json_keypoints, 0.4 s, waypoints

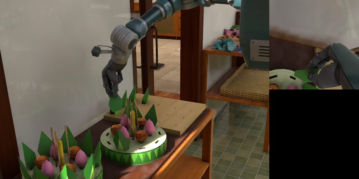R 571 -3 183, -15 7 -99, 89 -43 -17, 2, tips 15 38 124, 24 56 125, 6 55 125, -10 41 61, -21 40 55. Base. Camera -67 937 601, 47 -81 -34, -87 -49 -4
{"arm": {"points": [589.7, -11.4, 301.7, 561.3, 1.8, 185.3, 580.9, -7.7, 181.5], "thumb": [14.9, 38.4, 124.4], "index": [23.8, 55.8, 125.4], "middle": [5.8, 55.2, 125.3], "ring": [-9.6, 40.6, 61.0], "little": [-21.4, 40.1, 54.8]}, "base": [0.0, 0.0, 0.000]}

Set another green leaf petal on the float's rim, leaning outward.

{"arm": {"points": [590.5, -6.1, 276.7, 561.9, 5.1, 160.3, 580.1, -2.3, 156.8], "thumb": [15.1, 41.8, 123.4], "index": [23.2, 53.2, 124.6], "middle": [6.5, 54.3, 124.7], "ring": [-9.7, 40.8, 60.9], "little": [-21.2, 40.1, 54.6]}}
